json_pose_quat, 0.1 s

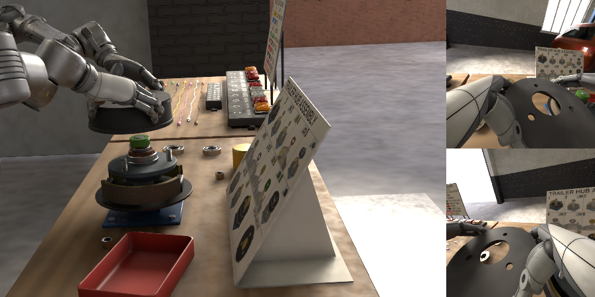R 540 151 189, -4 66 -75, 100 3 -2, 104, tips 7 -25 126, 16 134 122, 2 128 127, -12 120 127. L 532 272 188, 4 -66 -75, -100 -9 3, 104, tips 7 24 126, 16 -134 122, 2 -129 127, -12 -121 128. Base. Camera 789 -1104 487, -2 95 -30, 100 1 -4
{"right": {"position": [0.540, 0.151, 0.189], "rotation": [0.261, -0.655, -0.669, -0.237], "gripper": 0.104, "thumb": [0.007, -0.025, 0.126], "index": [0.016, 0.134, 0.122], "middle": [0.002, 0.128, 0.127], "ring": [-0.012, 0.120, 0.127]}, "left": {"position": [0.532, 0.272, 0.188], "rotation": [0.247, 0.695, -0.626, 0.253], "gripper": 0.104, "thumb": [0.007, 0.024, 0.126], "index": [0.016, -0.134, 0.122], "middle": [0.002, -0.129, 0.127], "ring": [-0.012, -0.121, 0.128]}, "base": [0.000, 0.000, 0.000]}

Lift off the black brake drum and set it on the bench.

{"right": {"position": [0.527, 0.197, 0.168], "rotation": [0.265, -0.651, -0.669, -0.241], "thumb": [0.007, -0.016, 0.129], "index": [0.025, 0.121, 0.129], "middle": [0.006, 0.122, 0.129], "ring": [-0.012, 0.119, 0.128]}, "left": {"position": [0.521, 0.291, 0.167], "rotation": [0.247, 0.695, -0.624, 0.258], "thumb": [0.007, 0.016, 0.129], "index": [0.025, -0.121, 0.129], "middle": [0.007, -0.123, 0.129], "ring": [-0.011, -0.120, 0.128]}}
